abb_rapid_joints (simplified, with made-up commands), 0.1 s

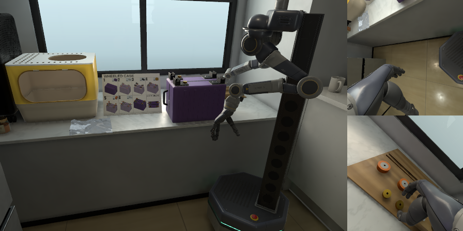R joints 74 51 -99 48 35 -27 43, 484 -551 720, 0 0 -100, 80 -60 0, 42, tips 15 18 124, 24 75 125, 6 75 125, -10 40 66, -21 39 59. L joints -13 -57 17 129 0 -63 -1, 128 305 812, -44 26 -86, -90 -4 44, 96, tips 15 12 123, 21 -106 124, 4 -106 125, -13 -107 122, -28 -104 102. Torso joints 638. Base. Camera -150 1357 1392, 44 -80 -41, -87 -50 3
T_ROB_R: MoveAbsJ [74.2,51.0,-98.7,48.2,34.8,-27.4,43.0], v10, fine, tool0;
T_ROB_R: g_MoveTo 41.6;
T_ROB_R: Set_thumb [14.9,18.4,123.9];
T_ROB_R: Set_index [24.1,75.3,124.9];
T_ROB_R: Set_middle [6.0,74.9,124.9];
T_ROB_R: Set_ring [-9.6,40.4,66.1];
T_ROB_R: Set_little [-21.3,38.6,59.2];
T_ROB_L: MoveAbsJ [-13.1,-56.9,17.1,128.8,0.0,-62.9,-1.2], v10, fine, tool0;
T_ROB_L: g_MoveTo 96.0;
T_ROB_L: Set_thumb [15.1,12.1,123.1];
T_ROB_L: Set_index [21.1,-105.7,124.2];
T_ROB_L: Set_middle [4.0,-106.2,125.3];
T_ROB_L: Set_ring [-12.5,-106.9,121.6];
T_ROB_L: Set_little [-28.1,-104.4,102.2];
Set_torso [638.4];
Set_base [0.0,0.0,0.0];

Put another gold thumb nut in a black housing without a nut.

T_ROB_R: MoveAbsJ [72.7,49.6,-98.1,45.0,34.1,-25.2,43.0], v150, fine, tool0;
T_ROB_R: Set_thumb [14.7,18.2,123.9];
T_ROB_R: Set_index [24.0,75.3,124.9];
T_ROB_R: Set_middle [6.0,75.0,124.8];
T_ROB_R: Set_ring [-9.7,40.6,66.1];
T_ROB_R: Set_little [-21.1,38.8,58.6];
